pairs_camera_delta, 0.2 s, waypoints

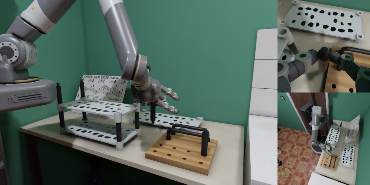R 62 44 818, 28 44 86, 94 5 -33, 17, tips 0 -21 175, 30 100 174, 0 19 177, -30 103 173. Camera 410, -2 -98 -20

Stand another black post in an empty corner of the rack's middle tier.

position x=-44 y=-68 z=+50 rotation rx=+0.3 ry=-0.7 rz=-0.5 grip=-15 thumb thumb_x=+0 thumb_y=+15 thumb_z=-6 index index_x=+0 index_y=-6 index_z=+2 middle middle_x=+0 middle_y=-22 middle_z=-9 ring ring_x=+0 ring_y=+6 ring_z=-4
